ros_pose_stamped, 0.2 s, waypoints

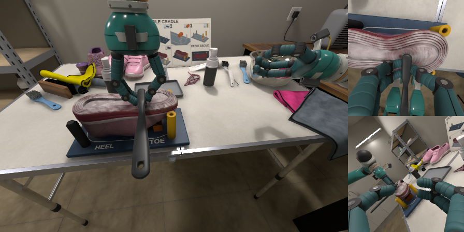R 501 -247 183, 38 93 4, 72 -27 -64, 37, tips 0 -28 130, 12 26 131, -12 26 131. L 447 38 132, -7 4 -100, 6 -100 -4, 10, tips 0 15 145, 12 -13 146, -12 -13 146. Base. Head -6 41. Camera 188 -9 294, 75 -8 -66, -10 -99 0
right_pose: {position: {x: 0.5009, y: -0.2467, z: 0.1835}, orientation: {x: -0.672, y: -0.168, z: -0.426, w: 0.582}}
right_gripper: {position: 0.0366}
right_thumb: {thumb_x: 0.0000, thumb_y: -0.0277, thumb_z: 0.1297}
right_index: {index_x: 0.0115, index_y: 0.0259, index_z: 0.1305}
right_middle: {middle_x: -0.0115, middle_y: 0.0262, middle_z: 0.1307}
left_pose: {position: {x: 0.4466, y: 0.0378, z: 0.1321}, orientation: {x: -0.999, y: -0.033, z: 0.033, w: 0.020}}
left_gripper: {position: 0.0101}
left_thumb: {thumb_x: 0.0000, thumb_y: 0.0145, thumb_z: 0.1445}
left_index: {index_x: 0.0115, index_y: -0.0127, index_z: 0.1458}
left_middle: {middle_x: -0.0115, middle_y: -0.0127, middle_z: 0.1459}
base: {forward: 0.0000, left: 0.0000, turn_left: 0.000}
head: {pan: -0.104, tilt: 0.721}

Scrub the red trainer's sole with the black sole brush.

right_pose: {position: {x: 0.5009, y: -0.2469, z: 0.1828}, orientation: {x: -0.673, y: -0.168, z: -0.425, w: 0.582}}
right_gripper: {position: 0.0369}
right_thumb: {thumb_x: 0.0000, thumb_y: -0.0270, thumb_z: 0.1295}
right_index: {index_x: 0.0115, index_y: 0.0260, index_z: 0.1304}
right_middle: {middle_x: -0.0115, middle_y: 0.0263, middle_z: 0.1306}
left_pose: {position: {x: 0.4660, y: 0.0308, z: 0.1321}, orientation: {x: -0.999, y: -0.029, z: 0.033, w: 0.014}}
left_gripper: {position: 0.0000}
left_thumb: {thumb_x: 0.0000, thumb_y: -0.0068, thumb_z: 0.1340}
left_index: {index_x: 0.0115, index_y: 0.0038, index_z: 0.1389}
left_middle: {middle_x: -0.0115, middle_y: 0.0045, middle_z: 0.1387}
base: {forward: 0.0007, left: 0.0000, turn_left: 0.000}
head: {pan: -0.107, tilt: 0.709}
